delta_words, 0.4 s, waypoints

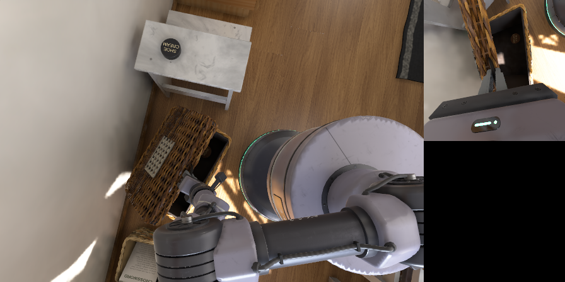R -88 930 -54, -32 90 29, 78 42 -46, 9. Camera 1441, -1 100 7, 100 1 0

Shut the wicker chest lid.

R right 50 down 71 near 30 tipnear 1 tipright 4 close 9
